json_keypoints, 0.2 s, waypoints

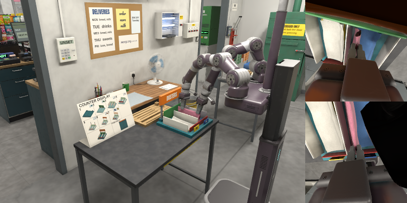R 377 39 116, 23 8 -97, 2 -100 -8, 8. L 519 40 113, 1 17 -98, 1 -98 -17, 8. Base. Camera -371 1444 832, 61 -70 -37, -76 -65 -1
{"right": {"points": [348.9, 28.8, 231.8, 376.8, 52.8, 116.8, 377.3, 25.1, 114.5]}, "left": {"points": [518.2, 18.8, 231.6, 518.9, 26.1, 111.0, 518.7, 53.3, 115.8]}, "base": [0.0, 0.0, 0.000]}

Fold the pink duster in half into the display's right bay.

{"right": {"points": [349.0, 17.8, 222.8, 376.7, 38.7, 107.3, 377.1, 14.5, 105.5]}, "left": {"points": [517.6, 8.3, 222.2, 518.7, 15.0, 101.8, 518.7, 39.2, 105.7]}, "base": [0.0, -0.1, 0.000]}
